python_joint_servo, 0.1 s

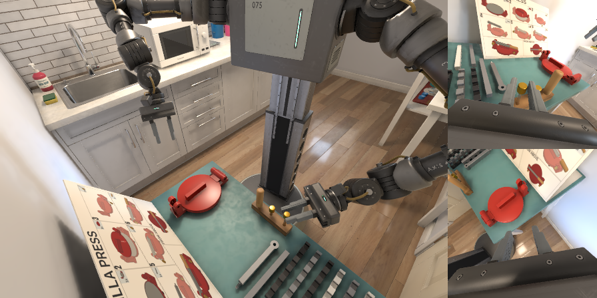R joints 98 48 -121 121 -36 -14 -81, 493 -205 183, 28 41 -87, 82 -57 0, 40. L joints 47 59 -118 105 45 2 -127, 461 255 85, 71 -66 -26, -68 -73 0, 23. Torso joints 883. Base. Camera 796 328 627, -56 -49 -67, -61 79 -7
right.servo_j([1.710, 0.833, -2.115, 2.118, -0.623, -0.252, -1.414])
right.gripper.move(0.040)
left.servo_j([0.814, 1.036, -2.065, 1.838, 0.784, 0.027, -2.209])
left.gripper.move(0.023)
torso.move(0.883)
base.move(0.000, 0.000, 0.000)

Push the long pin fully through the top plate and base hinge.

left.gripper.move(0.000)
